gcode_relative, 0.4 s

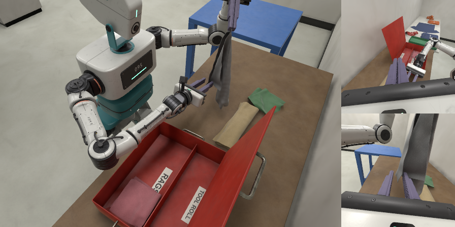R 405 161 197, 7 97 -24, 100 -7 0, 30. L 451 196 468, 39 -80 -47, -85 -51 16, 2. Base. Camera 715 -578 904, -37 53 -76, 82 57 1

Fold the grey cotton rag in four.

T1 G91 G1 X-0.5 Y1.2 Z-5.2 A0.0 B0.0 C0.0 S13.0
T2 G91 G1 X0.0 Y0.0 Z0.0 A0.0 B0.0 C0.0 S0.0
